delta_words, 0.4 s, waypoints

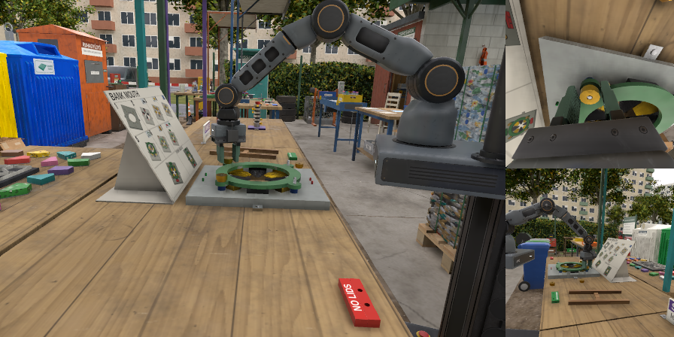R -68 236 996, 0 100 0, 93 0 36, 36. Base. Camera 302, 1 26 97, 100 -3 0

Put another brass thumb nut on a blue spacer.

R up 11 tipaway 0 B500500500
